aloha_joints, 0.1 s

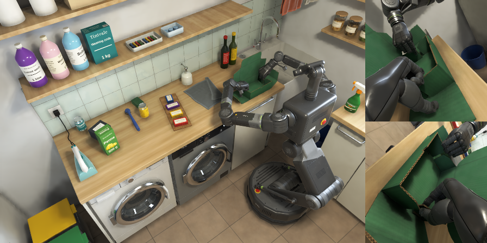R joints 69 46 -52 88 90 -77 -59, 547 -217 48, 28 -8 -96, 4 100 -7, 0, tips 16 39 124, 17 51 125, 6 45 63, -10 43 56, -22 41 51. L joints 77 29 -72 80 115 -58 -54, 516 -2 40, 1 -32 -95, 2 95 -31, 20, tips 15 -7 125, 21 -42 64, 5 -40 63, -10 -37 59, -22 -38 55. Torso joints 264. Base. Camera -590 1220 1401, 61 -35 -72, -56 -82 -8
[1.339, 0.510, -1.248, 1.392, 2.011, -1.017, -0.950, 0.21, 0.015, -0.007, 0.125, 0.021, -0.042, 0.064, 0.005, -0.040, 0.063, -0.010, -0.037, 0.059, -0.022, -0.038, 0.055, 1.212, 0.805, -0.905, 1.542, 1.572, -1.351, -1.034, 0.00, 0.016, 0.039, 0.124, 0.017, 0.051, 0.125, 0.006, 0.045, 0.063, -0.010, 0.043, 0.056, -0.022, 0.041, 0.051, 0.264, 0.000, 0.000, 0.000]

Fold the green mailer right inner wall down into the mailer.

[1.331, 0.481, -1.242, 1.330, 2.013, -1.029, -0.988, 0.21, 0.015, -0.007, 0.124, 0.021, -0.042, 0.064, 0.005, -0.039, 0.064, -0.010, -0.037, 0.060, -0.022, -0.038, 0.055, 1.210, 0.798, -0.911, 1.524, 1.571, -1.353, -1.044, 0.00, 0.014, 0.071, 0.107, 0.024, 0.016, 0.103, 0.006, 0.045, 0.063, -0.010, 0.043, 0.055, -0.021, 0.041, 0.051, 0.264, 0.000, 0.000, 0.000]
